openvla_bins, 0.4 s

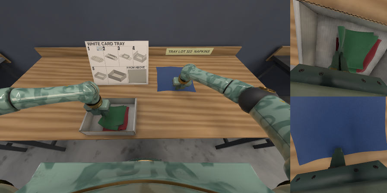R 240 -63 728, -1 35 94, 100 1 0, 0. L -239 104 566, 0 59 81, 100 0 0, 3. Base. Head 0 54. Camera 570, 0 -58 -81

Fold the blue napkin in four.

128 128 128 128 128 128 2 114 138 141 128 128 128 9 128 128 128 128 128
